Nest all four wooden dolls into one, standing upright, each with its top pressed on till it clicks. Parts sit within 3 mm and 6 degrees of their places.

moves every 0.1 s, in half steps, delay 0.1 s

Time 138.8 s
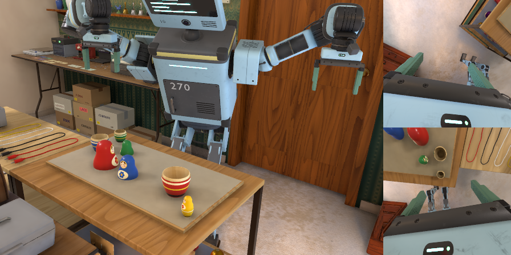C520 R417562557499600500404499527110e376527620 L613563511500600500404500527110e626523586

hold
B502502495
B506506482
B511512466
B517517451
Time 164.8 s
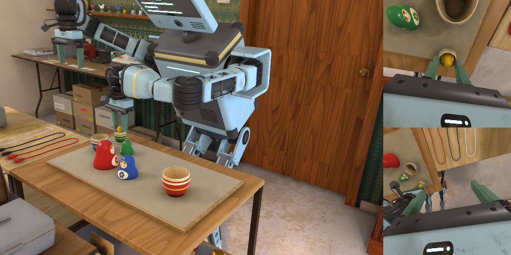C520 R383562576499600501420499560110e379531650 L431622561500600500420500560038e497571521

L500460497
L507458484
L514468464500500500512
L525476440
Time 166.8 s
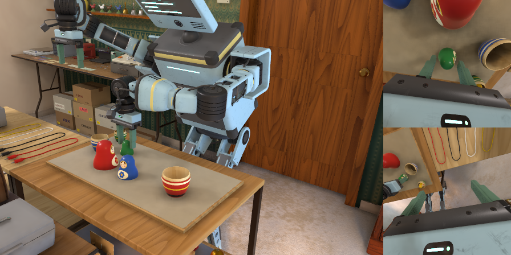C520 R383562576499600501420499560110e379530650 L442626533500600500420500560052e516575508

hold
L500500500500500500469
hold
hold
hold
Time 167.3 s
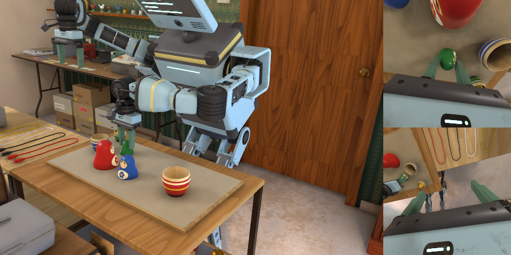C520 R383562576499600501420499560110e379530650 L442626532500600500420500560033e516575508

hold
hold
L496480511
L491458523e482474507
L482444541e470466514
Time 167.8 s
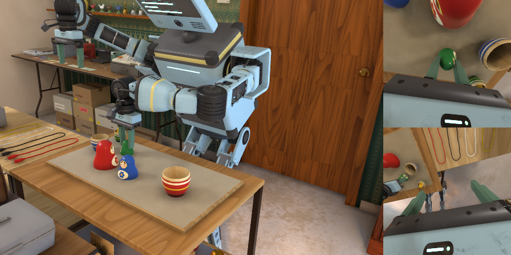C520 R383562576499600501420499560110e379530650 L442624534500600500420500560033e514572508

L477442556e461468522
L471444568e452470530
L471448571e449470535
L471456568e454474536
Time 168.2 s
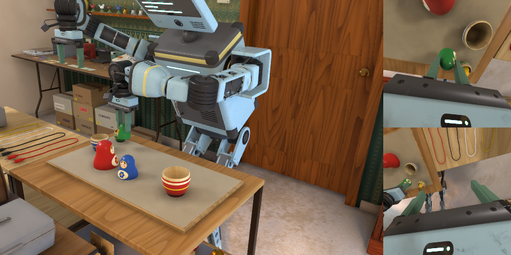C520 R383562576499600501420499560110e379531650 L437612547500600500420500560033e504565514

L475466563
L480480551
L484494540
L490508522
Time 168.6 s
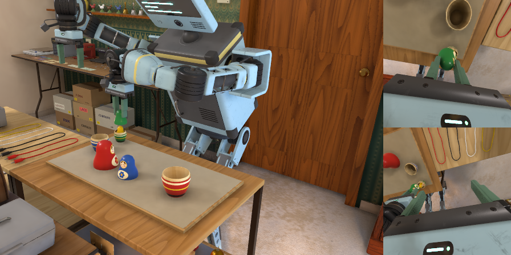C520 R383562576499600501420499560110e379530650 L432605559500600500420500560033e497562521

L495520509
L500516503
hold
L500500500
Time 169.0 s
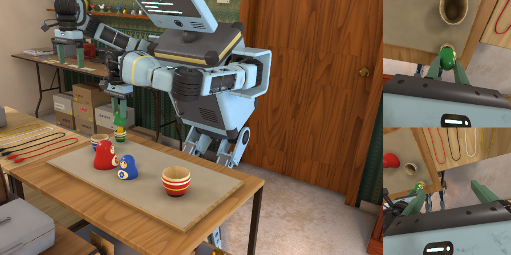C520 R383562576499600501420499560110e379530650 L431608561500600500420500560033e496564522

hold
L500502500
L500518500
L500532500
L500534500
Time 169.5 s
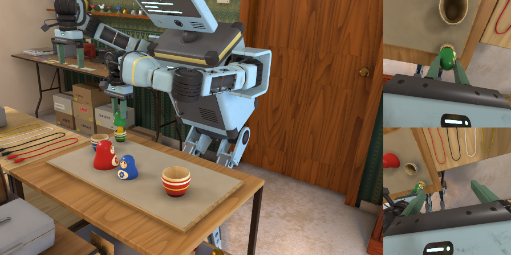C520 R383562576499600501420499560110e379530650 L431611561500600500420500560033e496566522

L500530500
L500524500
L500520500
L500522500
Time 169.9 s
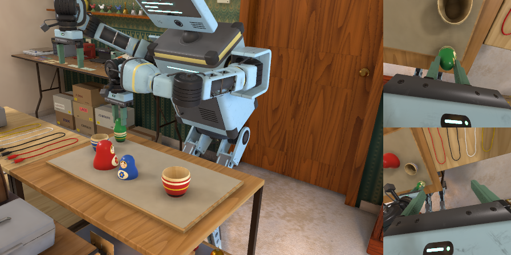C520 R383562576499600501420499560110e379530650 L431616561500600500420500560033e496569522

L500522500
L500520500
hold
hold
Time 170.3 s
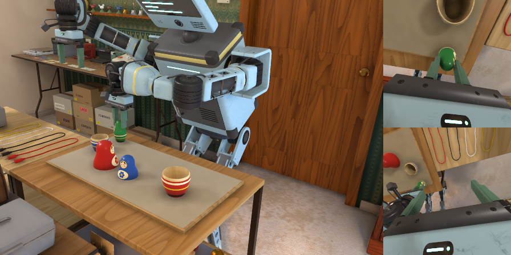C520 R383562576499600501420499560110e379530650 L430618561499600500420500560033e497570522

L500508500
L499496498
L496472493e497476500
Re503494503 L491446484
L479432466
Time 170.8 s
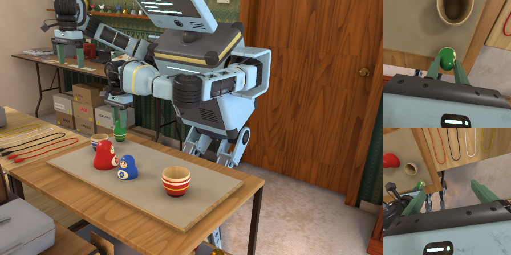C520 R382562576499600501420499560110e379530650 L430614560500600500420500560033e496566521

L467430445
L458440431
L455456428
L460474437
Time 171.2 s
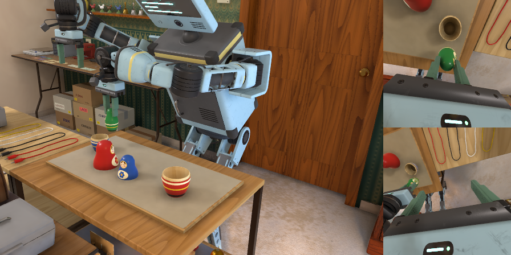C520 R383562576499600501420499560110e379530650 L422601548500600500420500560033e494559524

L468490449
L480512467
L491524486
L497520497
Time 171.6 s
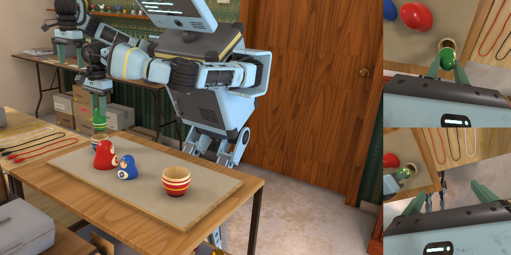C520 R383562576499600501420499560110e379530650 L417600539500600500420500560033e492559527

hold
hold
hold
L500522497
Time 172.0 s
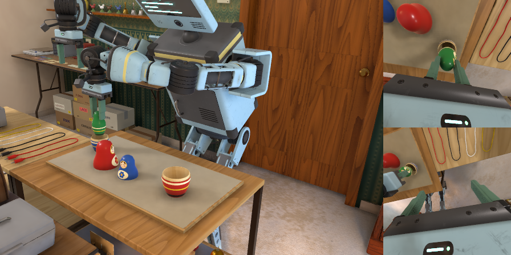C520 R383562576499600501420499560110e379530650 L417602539500600500420500560033e492559526

L500544497
L500556500e503524495
L500554500
L500544500
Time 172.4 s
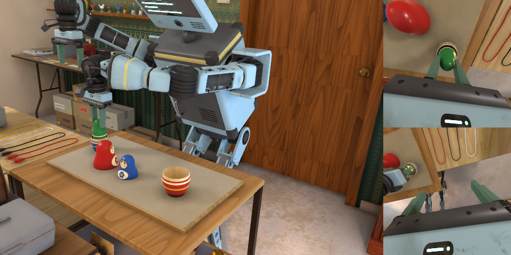C520 R382562576499600501420499560110e379530650 L417613538500600500420500560033e493564525

L500530500
L500516500
L500510500500500500517
hold
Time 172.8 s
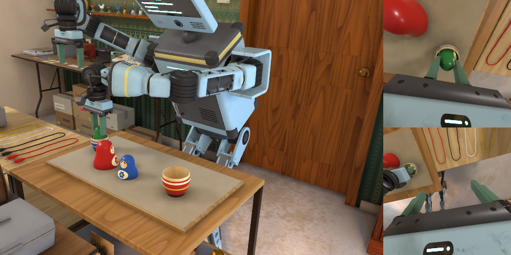C520 R383562576499600501420499560110e379530650 L417617538500600500420500560038e493567525

hold
hold
hold
hold
